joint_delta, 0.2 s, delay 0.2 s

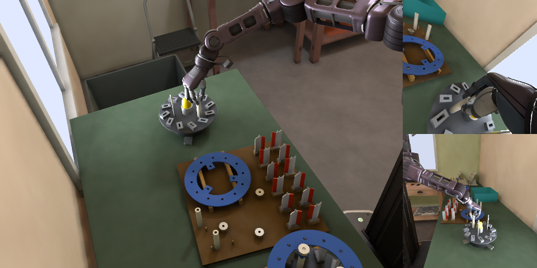R joints 82 67 -106 59 129 -38 -42, 541 -457 1003, -1 5 -100, 96 27 1, 7, tips 12 28 105, 20 47 106, 5 48 105, -8 36 47, -19 35 43. Torso joints 790. Base. Camera 783 462 1853, -17 -66 -73, -94 34 -9

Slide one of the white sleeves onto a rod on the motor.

R538516495526464480537524t501486499i499516499m500516500r500499504l501499503 B500500500
